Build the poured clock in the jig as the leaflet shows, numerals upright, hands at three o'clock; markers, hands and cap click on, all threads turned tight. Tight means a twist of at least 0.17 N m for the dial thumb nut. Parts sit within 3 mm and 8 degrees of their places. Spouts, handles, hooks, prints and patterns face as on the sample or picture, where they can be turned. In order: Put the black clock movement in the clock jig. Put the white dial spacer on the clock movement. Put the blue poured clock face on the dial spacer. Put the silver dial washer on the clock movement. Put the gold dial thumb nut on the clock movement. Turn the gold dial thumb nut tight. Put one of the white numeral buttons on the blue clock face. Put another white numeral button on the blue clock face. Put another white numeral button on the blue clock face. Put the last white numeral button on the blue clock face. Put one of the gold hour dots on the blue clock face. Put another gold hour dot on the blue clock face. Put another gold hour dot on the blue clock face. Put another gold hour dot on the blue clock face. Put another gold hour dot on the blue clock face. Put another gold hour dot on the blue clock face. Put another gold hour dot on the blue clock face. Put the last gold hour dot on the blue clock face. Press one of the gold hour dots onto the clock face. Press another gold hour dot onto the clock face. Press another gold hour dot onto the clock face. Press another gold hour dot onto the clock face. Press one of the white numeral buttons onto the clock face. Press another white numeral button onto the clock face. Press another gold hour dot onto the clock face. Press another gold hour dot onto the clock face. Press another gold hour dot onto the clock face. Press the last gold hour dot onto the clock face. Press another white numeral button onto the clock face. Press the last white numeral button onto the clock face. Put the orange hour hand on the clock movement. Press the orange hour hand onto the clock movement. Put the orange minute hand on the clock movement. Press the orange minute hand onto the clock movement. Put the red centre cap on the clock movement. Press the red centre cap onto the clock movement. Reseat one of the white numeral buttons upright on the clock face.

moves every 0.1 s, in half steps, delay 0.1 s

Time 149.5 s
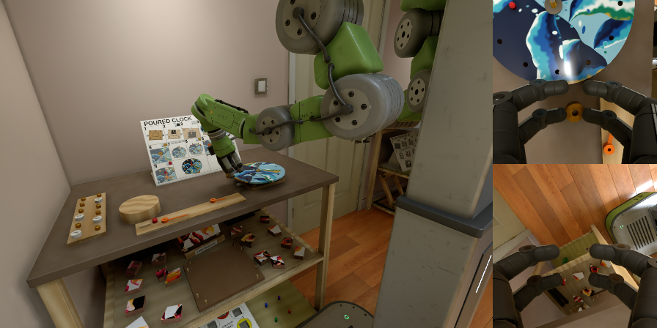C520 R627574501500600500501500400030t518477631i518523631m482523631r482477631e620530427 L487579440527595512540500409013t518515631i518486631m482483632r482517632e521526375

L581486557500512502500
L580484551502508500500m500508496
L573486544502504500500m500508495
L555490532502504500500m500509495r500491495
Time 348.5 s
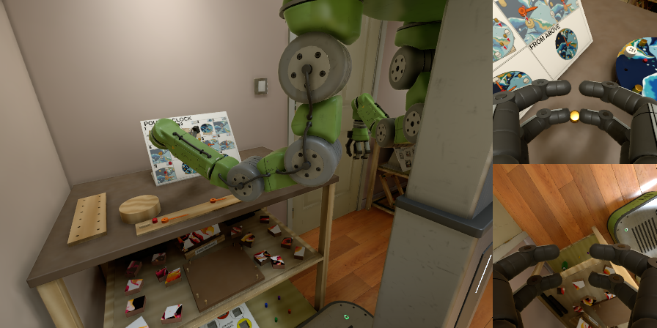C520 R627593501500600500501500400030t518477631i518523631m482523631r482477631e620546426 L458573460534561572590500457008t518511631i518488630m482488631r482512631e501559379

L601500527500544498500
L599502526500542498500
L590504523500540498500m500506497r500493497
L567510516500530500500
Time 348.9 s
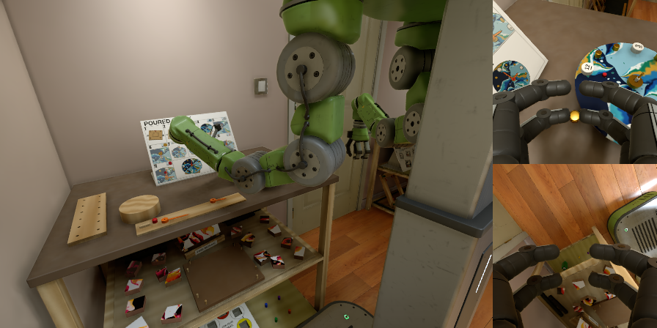C520 R627593501500600500501500400030t518477631i518523631m482523631r482477631e620546426 L483574466557560555569500428008t518511631i518488630m482488631r482512631e504557384

L536520509500516500500
L514518502
L504508497
L499502496500502500500
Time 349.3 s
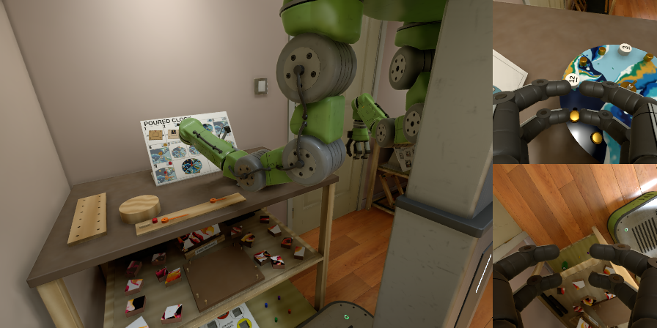C520 R627593501500600500501500400030t518477631i518523631m482523631r482477631e620546426 L490577468563560549561500421008t518511631i518488630m482488631r482512631e505557386

L500500498m500506496
L500498500500500500500
hold
hold
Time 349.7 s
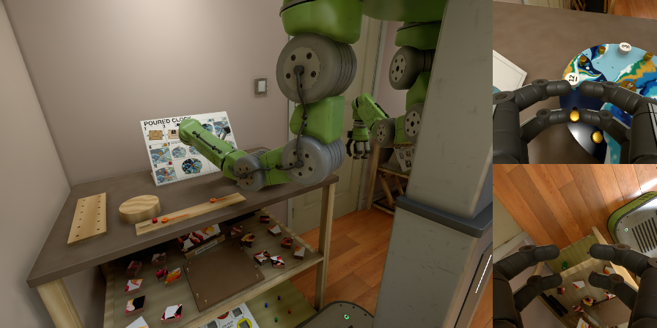C520 R627593501500600500501500400030t518477631i518523631m482523631r482477631e620546426 L490577468563560548561500421008t518511631i518488630m482488630r482512631e505557387

hold
L509504503
L515510506
L517512508
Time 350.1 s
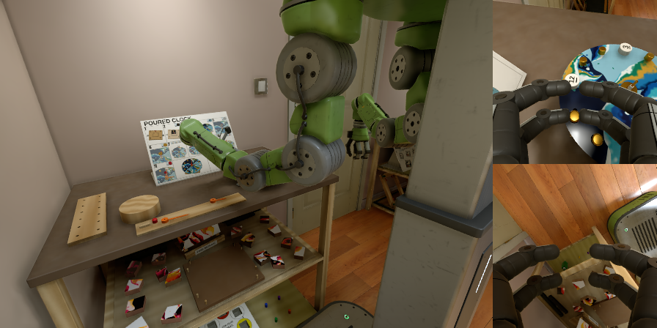C520 R627593501500600500501500400030t518477631i518523631m482523631r482477631e620546426 L491578469563561548561500421008t518511631i518488630m482488630r482512631e505557387

L515512508
L509514505m500506497
L504514499
hold
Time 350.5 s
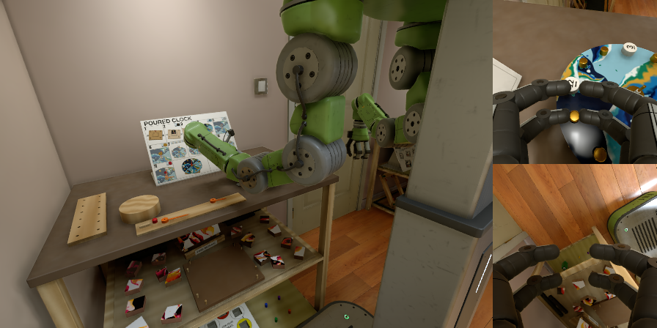C520 R627593501500600500501500400030t518477631i518523631m482523631r482477631e620546426 L493581471563561548561500421008t518511631i518488630m482488630r482512631e507559387

hold
L500500498r500493497
hold
hold
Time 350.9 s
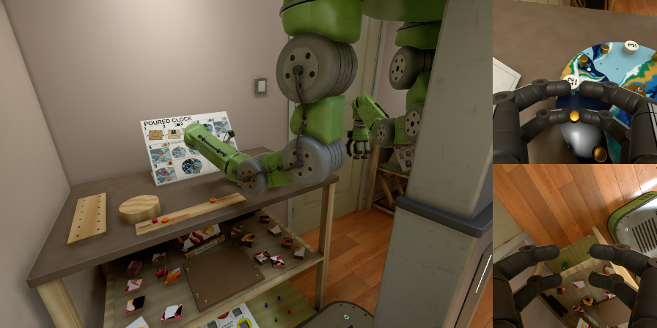C520 R627593501500600500501500400030t518477631i518523631m482523631r482477631e620546426 L493582471563560548561500421008t518511631i518488630m482488630r482512631e507559387

hold
L500500498
L498502498
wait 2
Lt500503500i500497501m500503498r500496497
Lt500508500i500492500m500498498r500502497
Li500493500m500496498r500503497
Lm500495499r500504498
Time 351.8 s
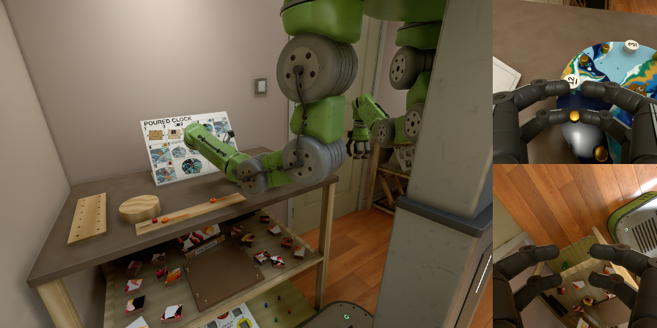C520 R627593501500600500501500400030t518477631i518523631m482523631r482477631e620546426 L493582471563561548561500421013t518514631i518486631m482487630r482513630e507559387

Lm500495500r500504500
Lm500495500r500504502
Lm500496501r500503502
Lr500502502
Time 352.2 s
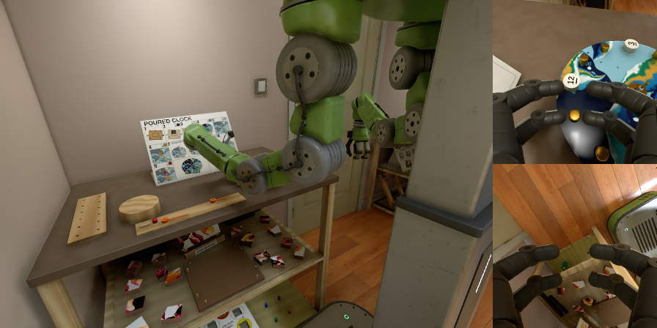C520 R627593501500600500501500400030t518477631i518523631m482523631r482477631e620546426 L493582471563561548561500421023t518519631i518481630m482482629r482517628e507559387

Lm500499502r500502502
Lm500500501
Lr500502501
Lm500501501r500502501
hold
L502498498r500502501
R500492498e500496502 L502492498r500502501e498500500
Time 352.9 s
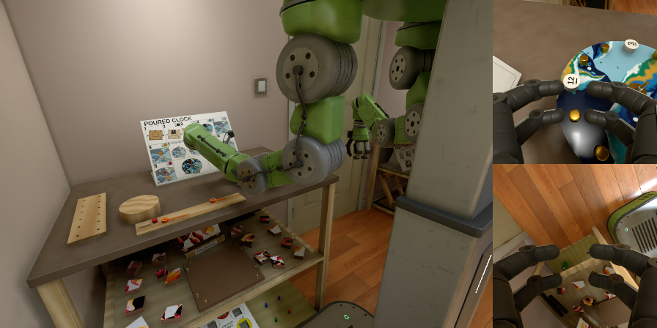C520 R627593501500600500501500400030t518477631i518523631m482523631r482477631e620546426 L493582471563561548561500421023t518520631i518481630m482481631r482519630e507559387

R500480498e500484502 L502482498r500502501e498488500
R502466498e500472502 L500466498r500499500e498472502
R502456498e501462504 L500454498e498462502
R500452498e501460504 L502452498e498458502
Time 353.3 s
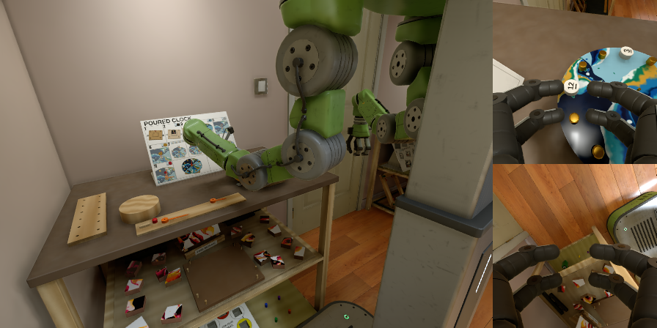C520 R627588501500600500501500400030t518477631i518523631m482523631r482477631e620543426 L493577471563561548561500421023t518520631i518481630m482481631r482520631e507556387

R500456498e500458502 L502456498e498458500
R502458498e500458502 L500458498e498458500
R502458498e500458502 L500458500e498458500
R500458500e500458502 L500458498e500458500
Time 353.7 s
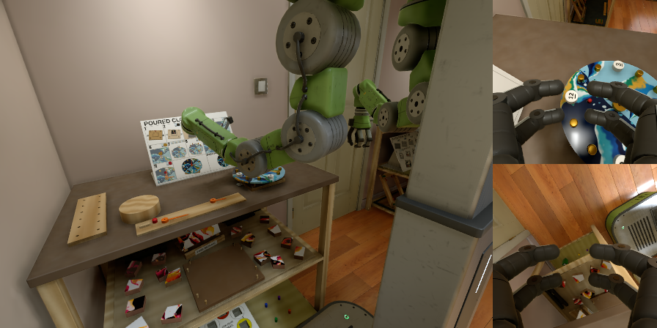C520 R627578501500600500501500400030t518477631i518523631m482523631r482477631e620533426 L493567471563560548561500421023t518520631i518481630m482481631r482519631e507547387

R500458498e500458502 L502458498e500458500
R502456498e500458502 L502454498e500456500
R502458498e500458502 L502456498e500458500
R500458498e500458502 L500458498e498458500
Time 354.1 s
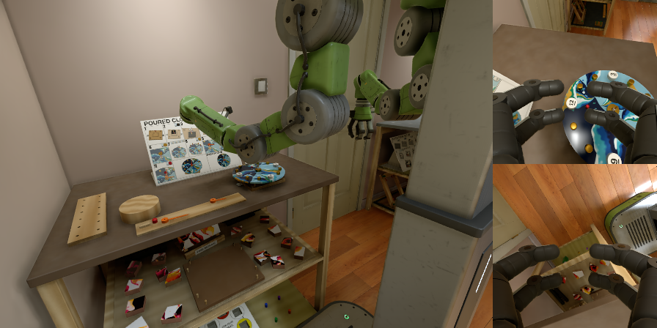C520 R627569501500600500501500400030t518477631i518523631m482523631r482477631e620524426 L493557471563560548561500421023t518520631i518481630m482481631r482519631e507538387

R500458498e500458502 L500460498e498458500
R500456498e500458502 L500458498e498458500
R502458498e500458502 L502458498e500460500
R502466498e500462500 L502464498e500460500
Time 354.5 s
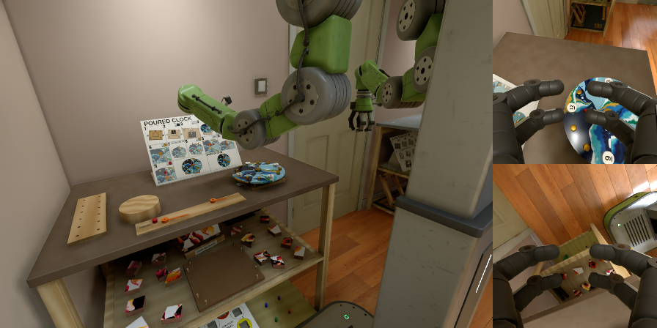C520 R627560501500600500501500400030t518477631i518523631m482523631r482477631e620515426 L493549471563560548561500421023t518520631i518481630m482481631r482519631e507529387

R502478498e500474500 L502478498e500470500
R500490498 L500490498
hold
hold
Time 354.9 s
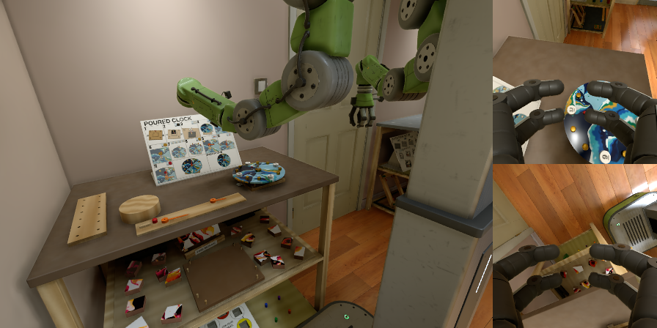C520 R627556501500600500501500400030t518477631i518523631m482523631r482477631e620509426 L493545470563560548561500421023t518520631i518481630m482481631r482519631e507523387

hold
L502498498
R497498496500498502500t500504500i500497500m500497500r500504500 Lt500497500i500503500m500504500r500496500
R481502497501490504500t500505500i500495500m500495500r500505500 L502502498t500495500i500505500m500505500r500494500
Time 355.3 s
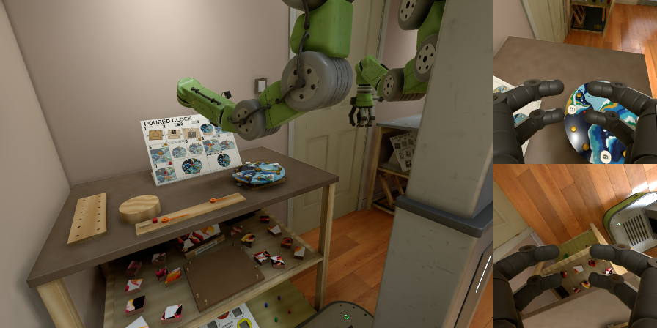C520 R627556501500600500502500400030t518477631i518523631m482523631r482477631e620509426 L493545471563560548561500421023t518519631i518481630m482481631r482519631e507523387

R459506496499480508500t500505500r500505500e496516503 L502506498499498504500m500505500e500498500
R433510496498468514500t500503500i500495500m500495500r500505500e497512505 L500510498495498507500t500496500i500505500m500506500r500494500e504502501
R412514495499460518500t500502500i500495500m500495500r500505500 L502514500493498507500t500497500i500505500m500505500r500494500
R400516491497454519500t500502500i500495500m500495500r500505500 L502518500493496509500t500497500i500505500m500506500r500494500
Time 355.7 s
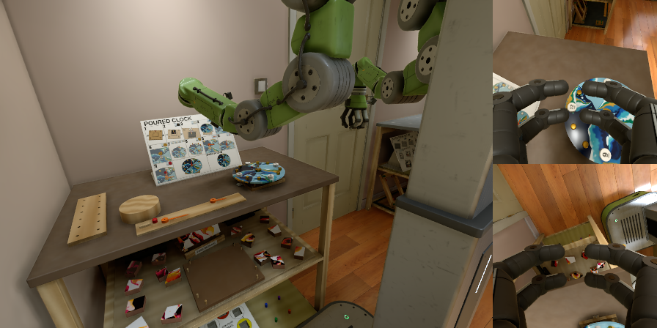C520 R618558501494600499516500401020t518482631i518518630m482518631r482482631e619511426 L493546471561563548562500421013t518515631i518486630m482486631r482514631e507523387

R397516489494452517500t500503500i500495500m500495500r500505500 L502522500492496511500t500497500i500505500m500506499r500494499
R396516483496450513500t500503500i500495500m500495500r500505500 L502528500490496514500t500496500i500505500m500506499r500494499
R395516477499450508500t500504500i500495500m500495500r500505500 L502530500488494516500t500496500i500505500m500505500
R396518469500452502500t500504500i500495500m500495500r500505500 L504532499486494516500t500496500i500505500r500497500
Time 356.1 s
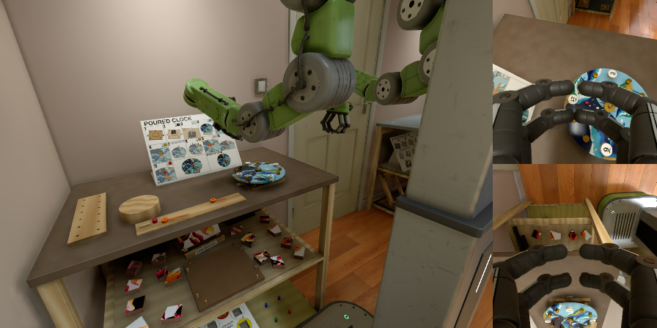C520 R593562498484598490554500416010t518486631i518512631m482512631r482489631e616512428 L493553471553572544564500423002t518510631i518492631m482493631r482507631e509524387

R400518464503452495500t500504500i500495500m500495500r500505500 L504532499486494516500t500495500
R400518456509452491500t500504500i500495500m500495500r500505500 L502534500486494516500t500499499i500501499m500503498r500497498
R402516450515452490500t500505500i500496500m500496500 L502534500486494516500t500498498i500504498m500506497r500494497
R405516443517452491500t500505500i500497500 L502534500486494516500
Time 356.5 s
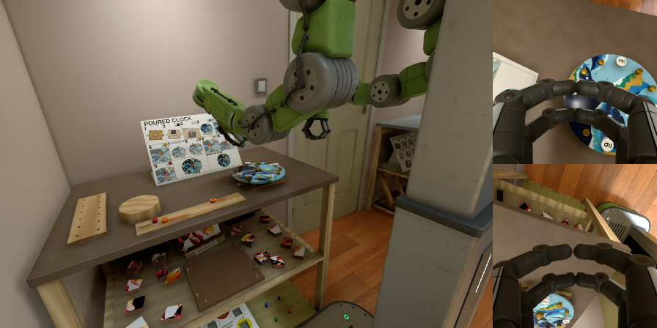C520 R571566490493599490580499440000t518491631i518506631m482507631r482493631e611513428 L493561471542582538567500426000t518507631i518494631m482494632r482506632e512526387

R410516439517454493500t500502500i500499500m500499499r500502499 L502534500486494516500
R413514434516452496500t500502498i500495498m500495497r500506497 L502534500484494517500
R417512432516452496500i500495497m500494497 L504534499484494517500m500505497r500495497
R422512427514452498500 L502530500486494516500m500504497
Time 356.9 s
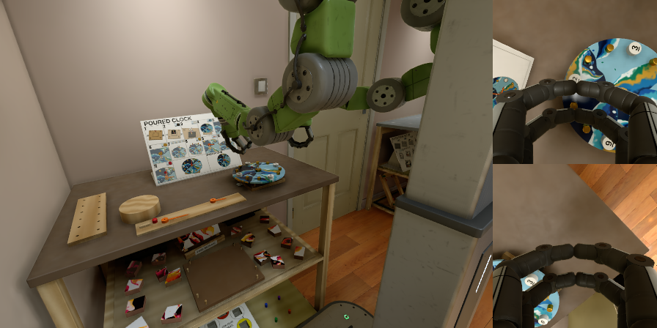C520 R552570477501600502596500473000t518493631i518505631m482507631r482494631e607516423 L493569471531590530571499429000t518508631i518495631m482494632r482506631e515527389

R426512422512452500500 L502528500488494514500r500496497
R427510420510452502500 L502524500491496509500
R430510422509454503500m500496497r500504497 L502520498493498507500
R438516426509458503500 L502518498i500503498m500504498
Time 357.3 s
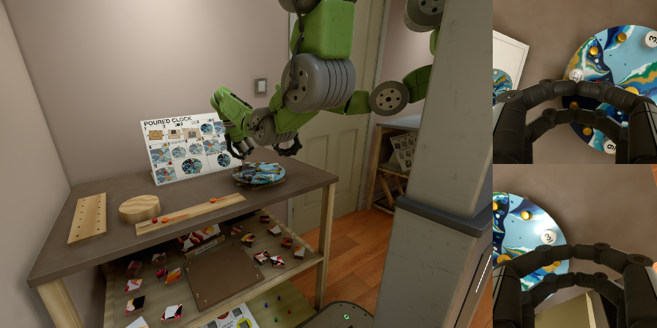C520 R537572463500599511600500504000t518492631i518505631m482506631r482494631e604518419 L493575471522595524573500432000t518508631i518495631m482494631r482506631e517528390

R450522439507466503500 L502512500498498502500m500503498
R470526462503480504500i500497498m500496498 L502508500r500497498
R488526486500490502500 L502506500
R499516496t500501499r500503498
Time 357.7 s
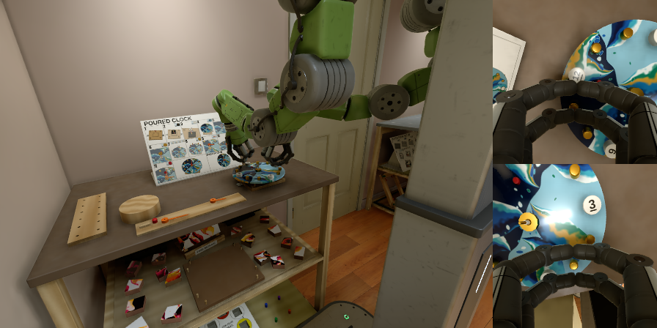C520 R526577450496599515596500529000t518492631i518505631m482506631r482494631e602520417 L493578471520596522574500432000t518508630i518495630m482494631r482506631e517529391

Rm500497498
Lm500503498
Lt500499499i500502498r500497498
R502498500
hold
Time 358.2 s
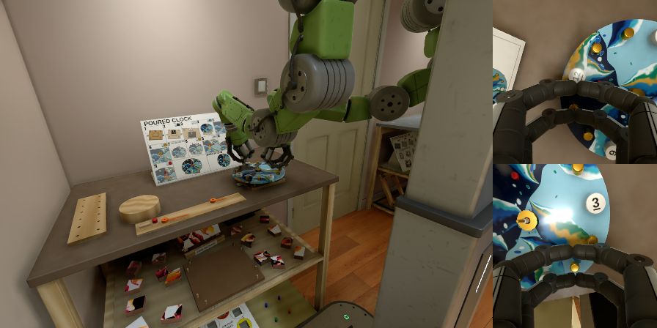C520 R526579449495599515595500530000t518492631i518505630m482506631r482494631e602521417 L493579471520596522574500432000t518508630i518495630m482494631r482506631e517529391

R502498502r500503498 Lm500502498
Lr500498498
hold
Ri500498498m500498498 L502498498
Rr500502498
hold
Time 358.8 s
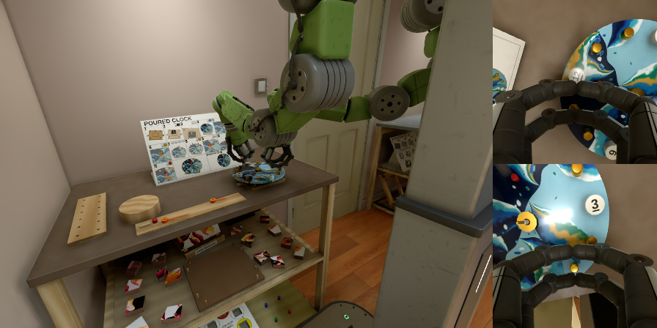C520 R526579450495599515595500530000t518492631i518505630m482507630r482494631e602521417 L493578471520596522574500432000t518508630i518495630m482494630r482506630e517529391

R502506500t500501499 L502504498
R500516500 L500512498
R500522500 L502520498
R500524500 L502524498
R502520500 L504528497
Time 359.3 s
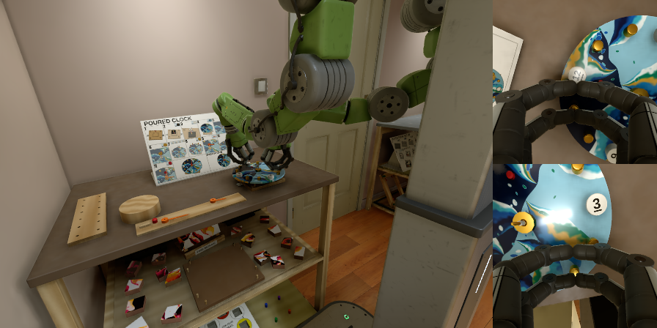C520 R525582450496599515595500530000t518492630i518505630m482507630r482494630e602522417 L493581471520596522574500432000t518508630i518495630m482494630r482506630e517530390

R502512500 L506534497
R504512499 L509544495
L509556495m500501502r500498502
L509558493i500502499
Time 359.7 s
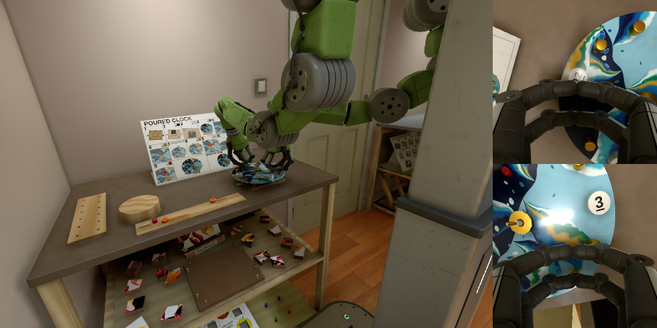C520 R525584450495599515595500530000t518492630i518505630m482506629r482494628e601523417 L493584472518596523574502433000t518508630i518495630m482493626r482507626e517530390

R501512504m500499500r500501500 Lm500502505
R501520504 L505544491
R501530506 L503528491m500503506
R503538506 L501516494
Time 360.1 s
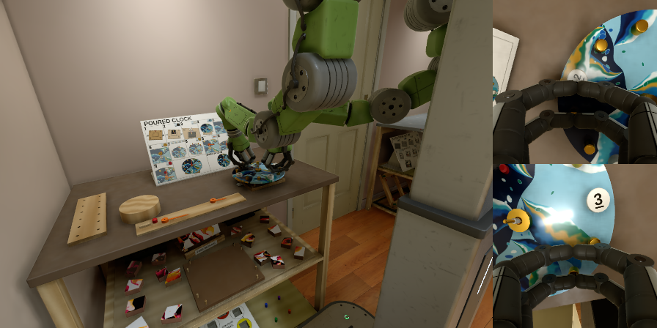C520 R526584449494599515595501530000t518492630i518505630m482506628r482494627e601523417 L493584472517596522574503433000t518508630i518495630m482493623r482506623e518531391

R505546503r500501503 L499508494r500498505
R507548503502502498500 L499508496
hold
R509534503 L500512498r500499501
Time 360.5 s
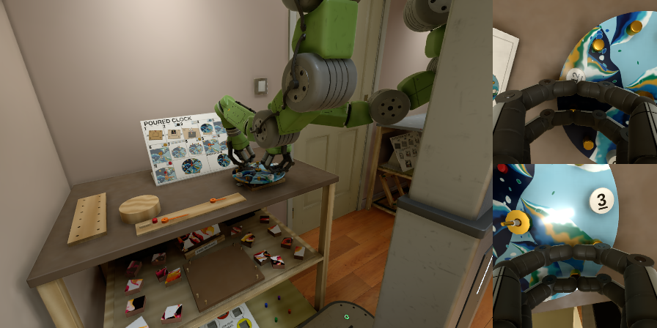C520 R525585450493599514595502530000t518492630i518505629m482509624r482495623e601524417 L493583471518596522574501432000t518508630i518495630m482492628r482505628e517530391

R507518503m500496505r500501506 L500510498
R505502503t500501499i500499500m500497505r500500506 L498506498t500499499i500501499m500502500r500501500
R500490502t500499500i500502501m500501505r500497506 L498498498t500501500i500498500m500498501r500504501
R498482502t500497500i500506501m500505504r500494504 L500492498t500503501i500495501m500494502r500507502
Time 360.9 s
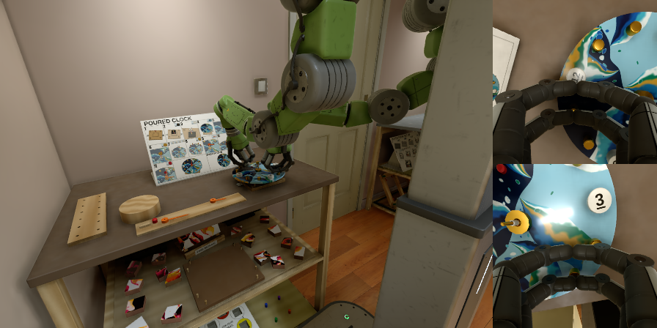C520 R526584450495599514596501530000t518492630i518505630m482507627r482494626e602523417 L493583471519596522574501432000t518508630i518495630m482493629r482506629e517530390

R500476502502502500500t500499500i500504500 L500486498t500504501i500494501m500493502r500507502
R507474505502514500500t500504500i500499500m500498501r500502501 L501480492500500500500t500502500i500496500m500495501r500505501
R516480514502532500500t500504500i500496500m500497500r500503500 L500478486498500502500t500499500i500499500
R519490521500546500500t500504500r500503500 L497484478495500507500t500495500i500505500m500503500r500497500
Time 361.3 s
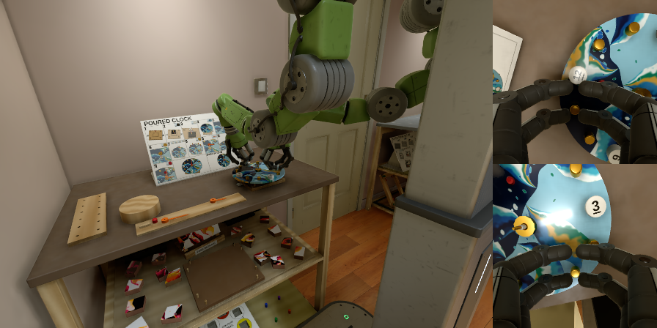C520 R525580451496599515597500525002t518491630i518509630m482511631r482489630e601522417 L492581471520596521574500432006t518511631i518489631m482487630r482512631e517529390

R520496527500554500500t500499500i500500499m500500499r500499500 L493494469491500509500i500504500
R520500527500554500500t500502499i500497498m500498498r500502498 L493500467489500508500t500495500i500505500
R518500526500554500500 L491502467489500508500m500504500r500496500
R515500520500546500500t500510493i500485490m500486491r500514490 L492500473493500507500i500503499m500504500r500496500
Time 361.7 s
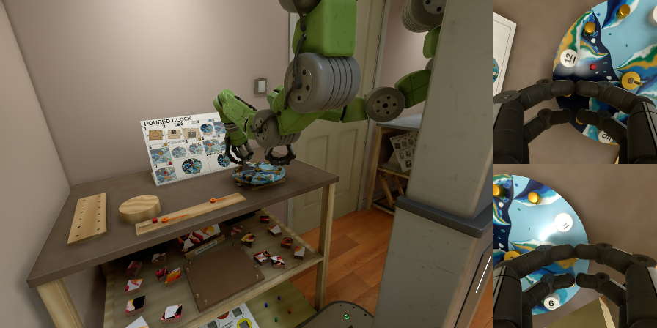C520 R530579457502599515599500488000t518493631i518507630m482508630r482492630e600522418 L491579465515598516574500432000t518507631i518493631m482490631r482510631e518529388

R515500516500534500500t500511492i500483488m500484489r500517489 L497500480495500505500i500503499m500504500r500496500
R509500507502520500500t500506496i500490494m500491495r500509495 L500500488496500503500t500499498i500503498m500501499r500499499
R504500501502508500500t500501499i500497498m500497499r500503499 Lt500497497i500505497m500503498r500497498
Rt500499500i500500499m500500501r500500501
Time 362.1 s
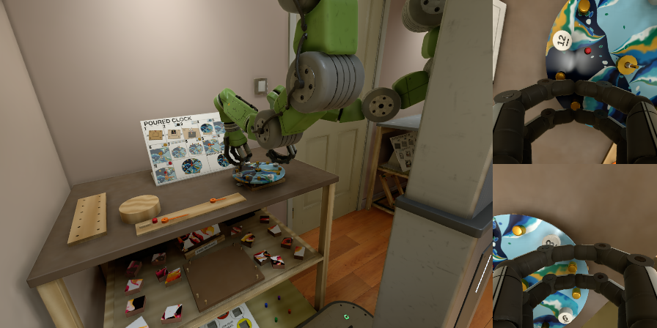C520 R532579460506599514592500462000t518495629i518505629m482506629r482494629e599522420 L490579460511599512574500432000t518506632i518493632m482493631r482507631e519529386

hold
Li500505498m500502499r500498499
Ri500499500m500499499r500501499
Li500504498
R502500498
Lt501498499
Ri500498499 Li500503498
Rm500498499r500502499
hold
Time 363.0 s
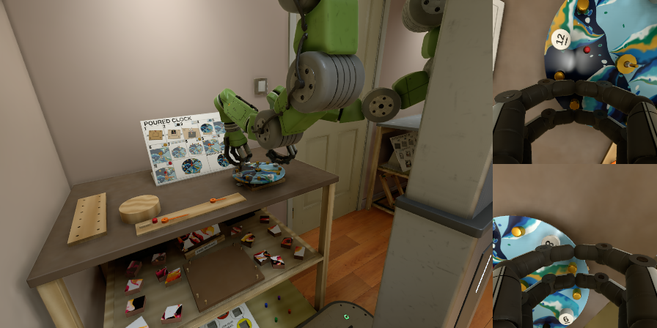C520 R532579460506599515592500462000t518493630i518506630m482507629r482493630e599522420 L490579460511599512574500432000t519506631i518493631m482493630r482506630e519529386

R502502500 L502500500
R498508502t500501499 L504508499t500499498
R496516503 L504518497500502502500i500503498
R498522502i500498499 L502524498
R502524500t500502499i500497499 L502526498
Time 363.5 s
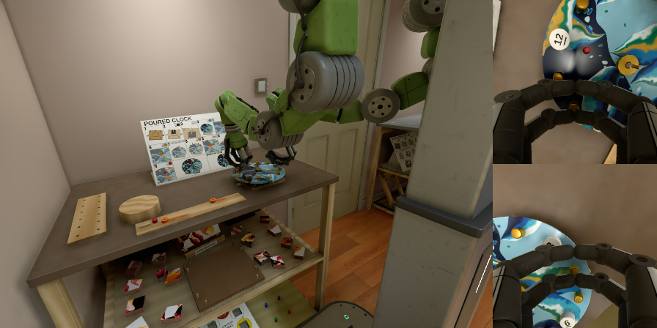C520 R532581461506599515592500462000t518493630i518506630m482507629r482493630e599523420 L490581460511599511573500432000t519506630i518494631m482493630r482506630e520530386

R504518499t500502500 L504528497
R504512497m500498500 L507538495
R504512499 L507548495
R502512502498500498500 L509554493
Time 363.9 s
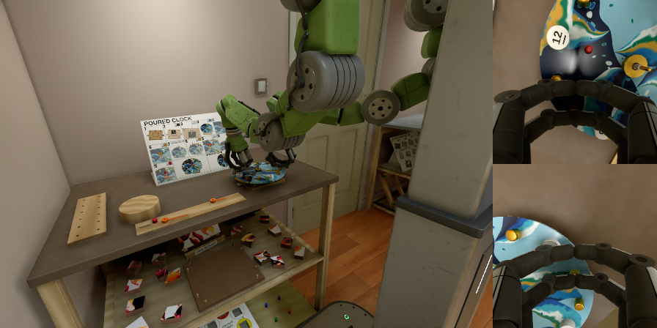C520 R532584461505599515592501462000t518493630i518506630m482506628r482494628e599524420 L490584460509599512573502432000t519507630i518494630m482493627r482507627e520531386

Rr500502501 L507552493i500502499
R500514502i500498499m500500501r500502501 L507548493
R502526502r500501501 L505532493
R505536503 L503518493
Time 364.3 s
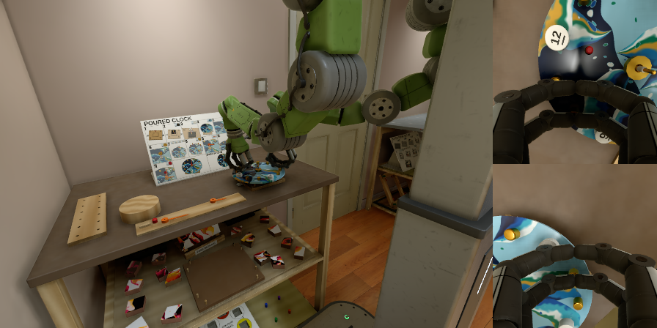C520 R532584460505599514592501461000t518493630i518506630m482506628r482493628e598524420 L490585460507599512573503432000t519507630i518494630m482492624r482507624e520531386

R509544503 L501510496
R510550500 L500506498
L500508498
R510542499 L500510500
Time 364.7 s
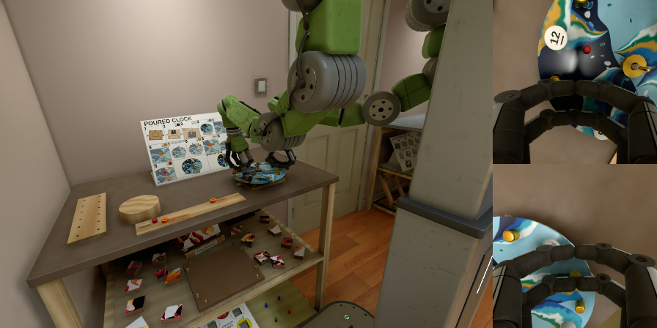C520 R532585461503599514592503462000t518494630i518506630m482508624r482494623e599525420 L490584460509599512573502432000t519507630i518494630m482492628r482505628e520531386

R508526499t500502498i500495497m500494504r500504505 L500508500
R506510499t500505496i500490494m500490501r500508502 L500506500t500499500
R502496500t500503497i500494496m500494502r500505503 L500500500t500501500i500499499m500501501r500501501
R500486500t500498500i500502500m500500503r500499504 L500492500500498498500t500504500i500496500m500499502r500503502
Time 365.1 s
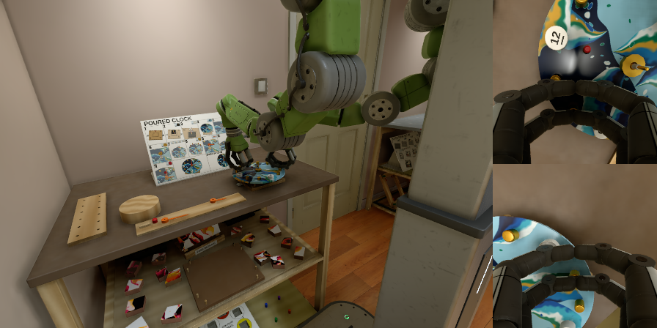C520 R532585461504599513592501462000t518494629i518506629m482507626r482494626e599525420 L490584460510599512573501432000t519507630i518494630m482493628r482506628e520531386

R500478502t500495501i500506501m500504503r500495503 L499480496500496498500t500506500i500494500m500497502r500504502
R499472508t500501501i500500501m500499502r500501502 L502472488500490500500t500499500i500501500m500502501r500498501
R498478527t500501499i500498499m500497499r500503499 L507478469500470500500t500498499i500502499m500503499r500497499
R494486541t500509495i500486492m500486492r500514492 L509488452500456500500t500490494i500514491m500514491r500486491
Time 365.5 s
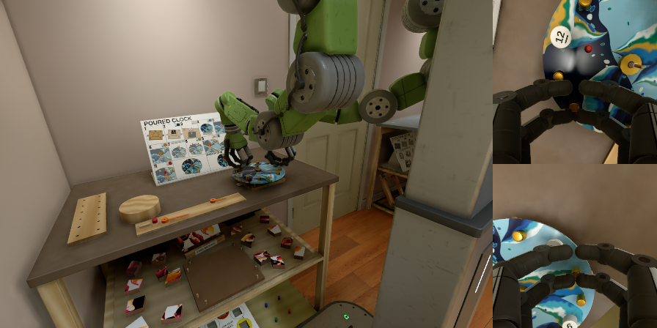C520 R531581462506599514592500462002t518491630i518509630m482509630r482492630e598523421 L490580459510599512576500435005t519511630i518490630m482492630r482508630e520530385

R494494541t500515489i500477482m500477482r500523482 L507496454500458500500t500497501i500502501m500503500r500497500
R495498531t500515489i500477482m500477481r500523481 L503500469500468500500t500498498i500505497m500507496r500493496
R496500517t500510493i500483488m500482487r500517487 L502500484500482500500t499502501i500499501m500502499r500498499
R499500506t500506496i500489493m500488492r500512492 L501500496t499500499i500500499m500503498r500497498
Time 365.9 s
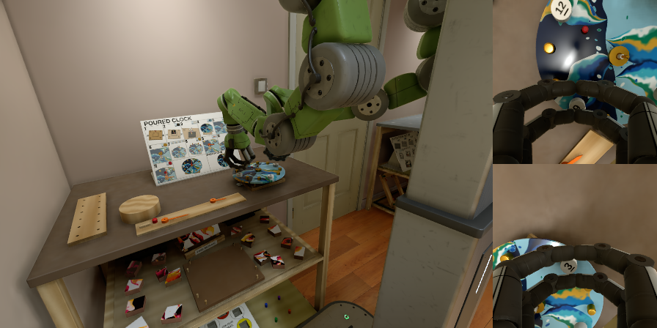C520 R530579470506599514592500461000t518495628i518505628m482506629r482495629e594521425 L491579451506599514591500459000t519507630i518494630m482494630r482506630e525530376

Rt500502498i500495497m500494496r500506496
Rt500497501i500502501m500501500r500499500 Lt500495498i500507497m500509495r500491495
R502500498t500497501m500501500r500498500 Lt500488492i500518488m500519486r500481486
R498508498i500502500 L504508497t500482486i500526478m500527475r500473475
